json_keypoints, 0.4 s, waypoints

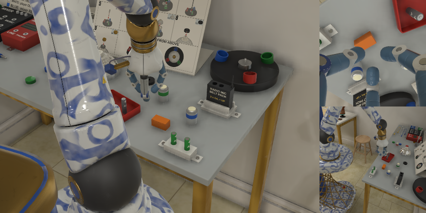R 479 103 913, 19 6 -98, 93 30 20, 24, tips 0 -20 147, 17 10 146, -17 10 147. Base. Camera -333 -242 1507, 75 29 -59, 35 -94 -1
{"arm": {"points": [456.6, 95.4, 1030.6, 458.6, 96.2, 908.6, 499.4, 109.1, 917.2], "thumb": [0.0, -19.9, 146.6], "index": [17.3, 9.9, 146.5], "middle": [-17.0, 9.8, 146.9]}, "base": [0.0, 0.0, 0.000]}

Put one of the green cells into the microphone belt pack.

{"arm": {"points": [432.4, 13.3, 1018.5, 413.0, 8.6, 898.2, 454.6, 21.6, 898.9], "thumb": [0.0, -19.8, 146.8], "middle": [-17.0, 9.9, 146.8]}}
